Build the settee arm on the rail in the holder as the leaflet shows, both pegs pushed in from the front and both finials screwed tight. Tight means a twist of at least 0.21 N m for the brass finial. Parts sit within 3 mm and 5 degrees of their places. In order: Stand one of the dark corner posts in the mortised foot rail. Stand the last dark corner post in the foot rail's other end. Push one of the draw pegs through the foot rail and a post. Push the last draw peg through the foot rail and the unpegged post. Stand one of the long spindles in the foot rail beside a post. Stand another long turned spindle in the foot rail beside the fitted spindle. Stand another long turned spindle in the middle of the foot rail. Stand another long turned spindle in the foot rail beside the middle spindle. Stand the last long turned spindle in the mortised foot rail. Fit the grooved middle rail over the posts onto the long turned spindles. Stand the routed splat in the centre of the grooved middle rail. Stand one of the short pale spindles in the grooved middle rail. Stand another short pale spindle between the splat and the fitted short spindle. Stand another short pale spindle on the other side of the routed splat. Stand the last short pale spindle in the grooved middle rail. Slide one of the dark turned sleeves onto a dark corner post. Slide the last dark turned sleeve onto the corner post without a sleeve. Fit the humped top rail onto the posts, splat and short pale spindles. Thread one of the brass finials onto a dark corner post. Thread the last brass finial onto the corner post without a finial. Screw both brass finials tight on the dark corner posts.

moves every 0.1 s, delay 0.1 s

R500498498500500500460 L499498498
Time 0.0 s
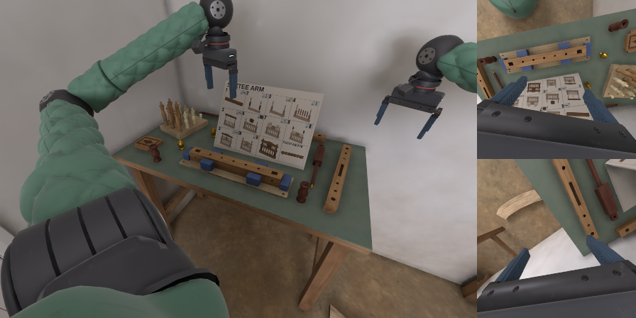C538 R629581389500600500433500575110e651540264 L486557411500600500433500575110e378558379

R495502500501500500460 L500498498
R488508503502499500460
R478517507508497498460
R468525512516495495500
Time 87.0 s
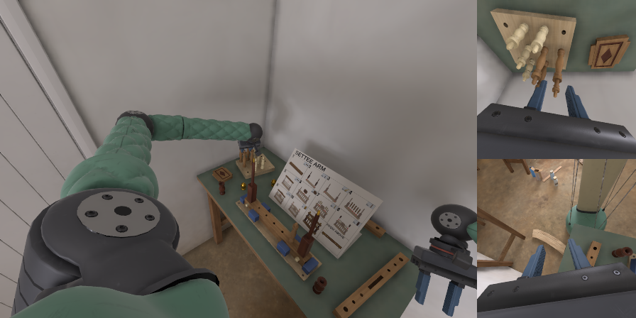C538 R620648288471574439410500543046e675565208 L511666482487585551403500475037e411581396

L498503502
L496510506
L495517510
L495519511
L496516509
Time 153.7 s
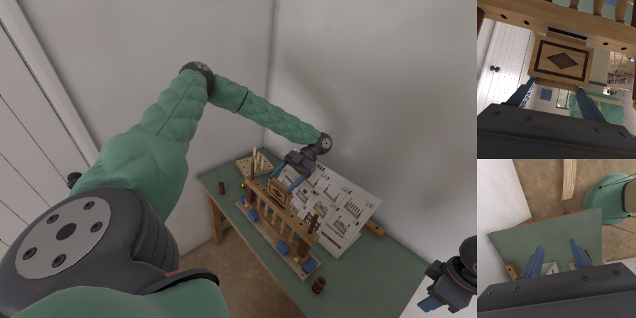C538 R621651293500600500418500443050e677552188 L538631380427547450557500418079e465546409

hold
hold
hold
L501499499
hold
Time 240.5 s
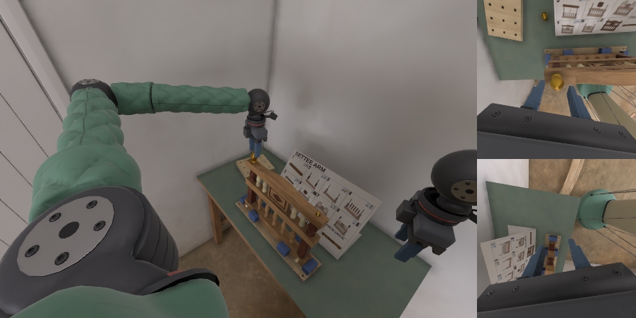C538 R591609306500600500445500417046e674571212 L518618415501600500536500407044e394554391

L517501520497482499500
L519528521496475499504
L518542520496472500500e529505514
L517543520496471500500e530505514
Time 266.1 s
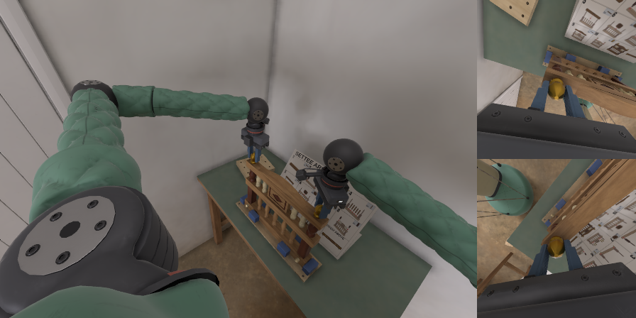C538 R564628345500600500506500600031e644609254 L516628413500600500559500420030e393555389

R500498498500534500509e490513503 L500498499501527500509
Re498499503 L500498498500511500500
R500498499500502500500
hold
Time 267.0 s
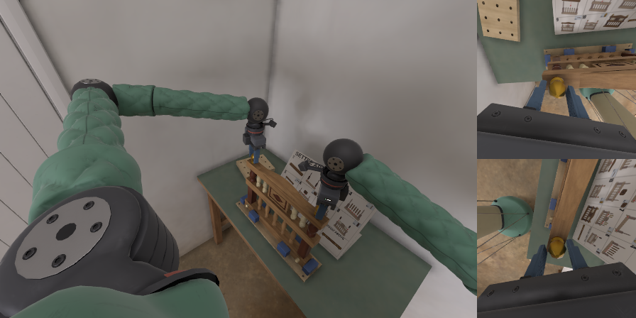C538 R564628345500600500545500589040e642612254 L516629413500600500530500405039e393554390

R500499498500454500500 L500498498501457500500
R500498498500446500500e510476504 L500498498500448500500
R500498498500444500500 L499499498500446500500
R501498499500445500500 L500498499500448500500
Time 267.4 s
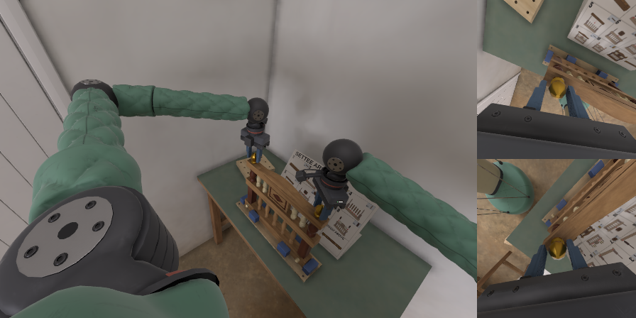C538 R564628345500600500484500599040e646606255 L517628413500600500579500438039e393554390

R500498499500444500500 L500498499500447500500
R499498498500444500500e501491504 L500498498500447500500e506497504
R500498498500444500500e505480504 L500499498500447500500
R500499498500444501500 L500498498500447500500
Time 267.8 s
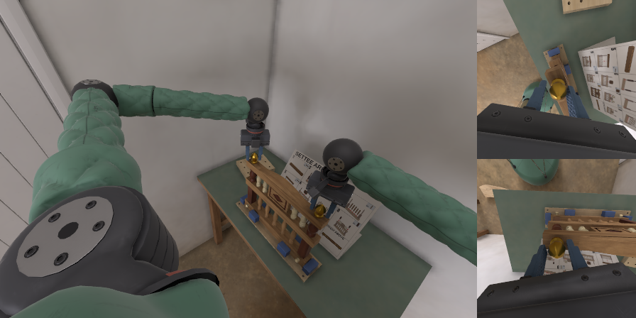C538 R564628345500600500417500556040e649599255 L516628413500600500599500510039e393554389

R500498499500444500500 L499498498500446500500
R499499498500444500500 L499498498500447500500
R500498499500445500500 L500498499500448500500
R500498498500444500500 L500498499500447500500
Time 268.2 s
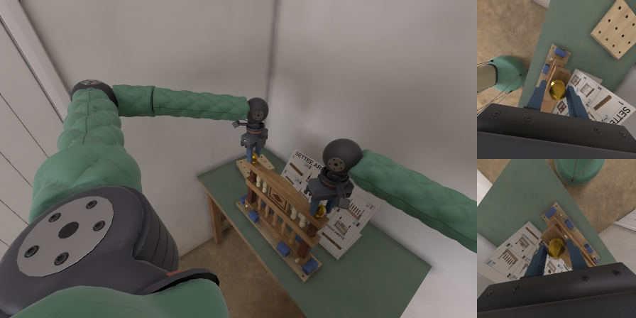C538 R564628345500600500403500477040e651590256 L516629413500600500563500578039e393555389

R500498498500445500500e502484504 L500498498500447500500e506498503
R500498498500444500500 L500498498501447500500
R500498498500445500500 L500498498501448500500
R500499498500444500500 L500499498500447500500
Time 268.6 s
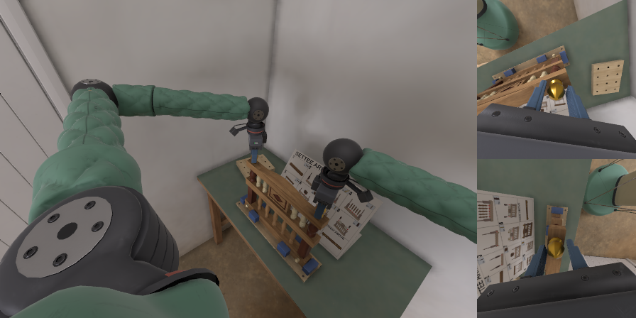C538 R564628345500600500458500409040e653582256 L516628413500600501482499598039e393554390

R500498499500444500500 L500498498500447499500
R500498499500444500500 L500498498500447499500e506499502
R500499498500444500500 L499498498500447500500
R500499498500445500500 L500498499500448500500
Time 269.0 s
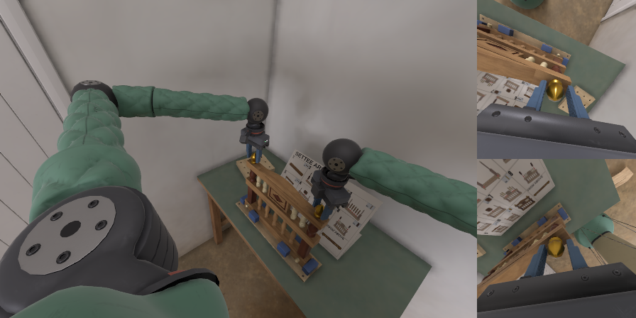C538 R564629345500600500538500408040e654577257 L516629413500600500418500557039e393555389

R500499498500445500500 L500499498500451500500
R500498499500444501500 L500498499500468500500
R500498499500444501500e500491503
R500498498501443500500e499494503 Le506498503
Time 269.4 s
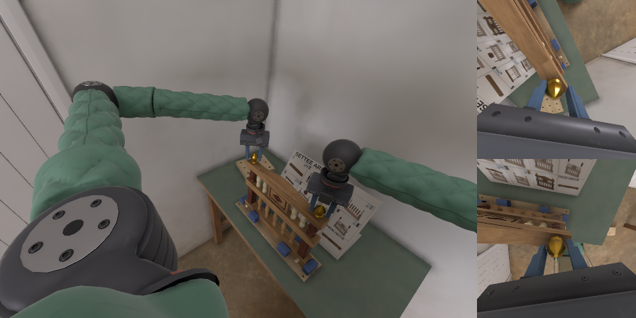C538 R564629345500600499589500454040e654575257 L516629413500600500401500514039e393555389

R500498498501447500500e499490504
R499499498500466500500
L500499497500500500500
L500498498
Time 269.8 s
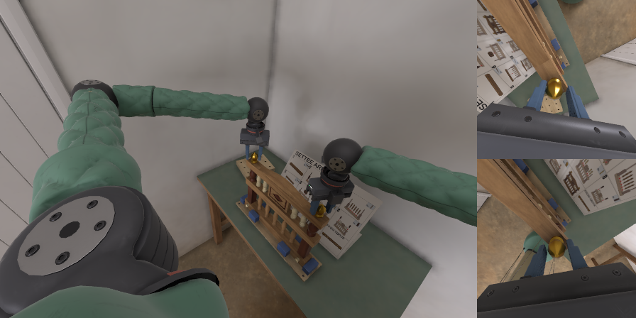C538 R564628345500600500599500513040e655569258 L516628414500600500401500514039e393555390

R500498498500500500461 L500498498500500500461
hold
R500499498
hold
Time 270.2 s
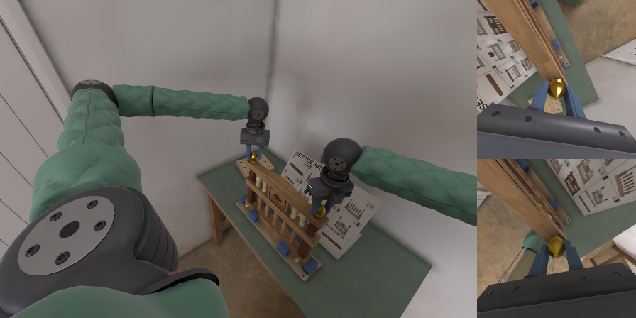C538 R564628345500600500599500514031e655569258 L516628413500600500401500514031e393555389

R500499499
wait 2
R500499498501523500500 L500499499500518500500
R500499498501546500500 L500499499500536500500e506498502
R500499498500556500500 L500499498500545500500
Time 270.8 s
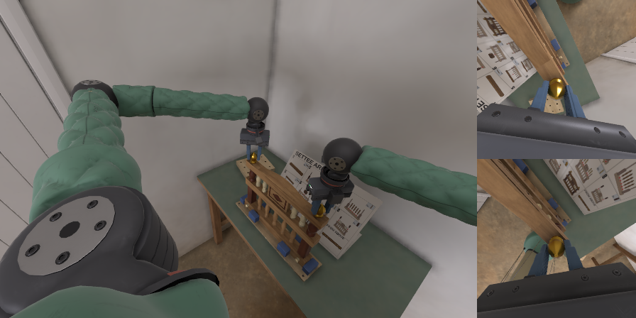C538 R564628345500600500600500492031e655571257 L516628413500600500405500530030e393555390

R500499499500556500500 L499499498500545500500
R500499498500555500500 L499499498500544500500
R500499498500557500500 L499499499500546500500
R500499498500557500500e497511502 L500499499500546500500e506498503
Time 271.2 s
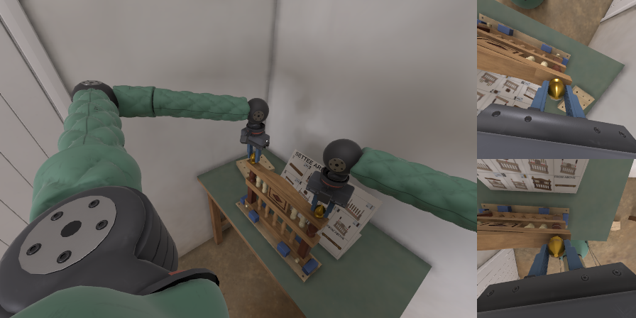C538 R564629345500600500563501422031e654576257 L516629413500600501442499582030e393555390

R500499498500556500500 L499499499499545500500
R501499498499555500500 L499499498499544500500
R501499497499556500500 L499498498499545500500
R500499497500555500500 L499498498500545501500
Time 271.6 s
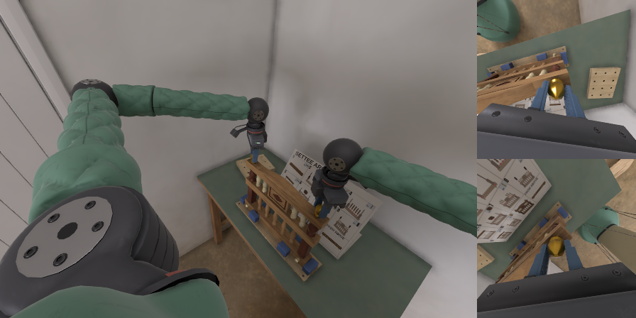C538 R564628346500600500496500400031e654579257 L517628413500600501497499600030e393554389

R500499497499557500500 L499498498500546501500
R501499497499556500500 L499498498500545501500e507498503
R500499497499555500500 L499498499499545501500
R500499496499556500500 L499498499499545501500
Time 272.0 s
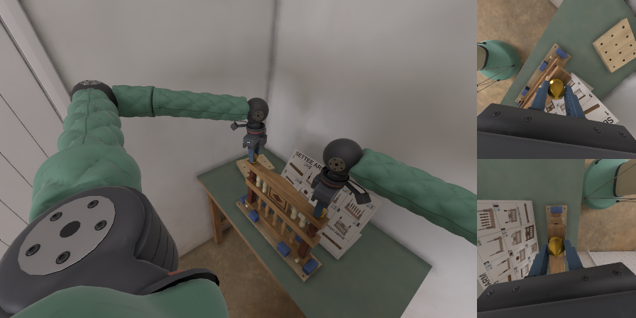C538 R564629346500600501418500442031e652587256 L517629413501600501565499576030e393555389

R500499496500556501500 L499498498500544501500
R500499497500556501500e495516501 L499498499500545501500
R500499497499555501500e497508502 L499498499500545501500e507498504
R500499497499556501500e493518502 L499498499500545501500
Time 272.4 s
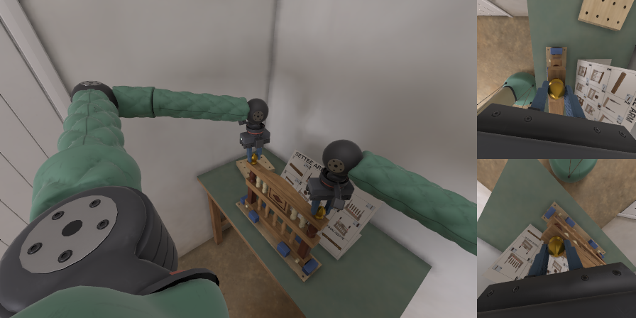C538 R564629345501600501401501510031e651592255 L517629413501600500596499529030e393555389

R500499498500556501500 L499498499501545501500
R500498498500555501500 L499498499501545501500
R499498498500556500500 L498498499501545501500
R499498498500555500500 L498498499501544501500
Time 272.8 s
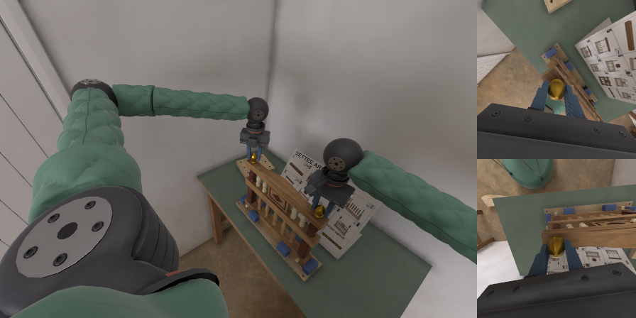C538 R564628345500600500447500585031e648601255 L517628413501600500590499457030e393554389

R499498498500556500500 L499498499501545501500e507498503
R500498498500555500500 L499498499501545501500
R500498498500553500510e489518502 L499498499501542501510
R499498498500534500509e495507503 L499498498501527501509
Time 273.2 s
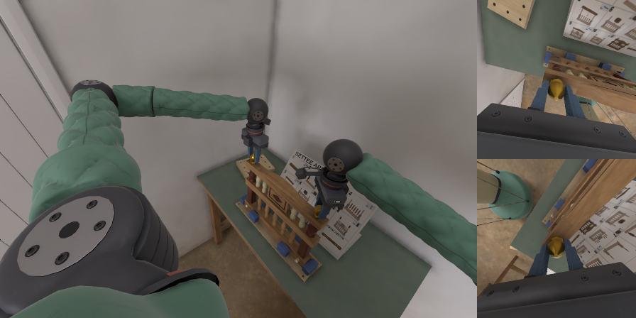C538 R564629345500600500516500599031e644609254 L516629413501600500553500415030e393555389

R499499498e501494504
Re502493503
R500499499500500500500 L500499499500500500500
hold
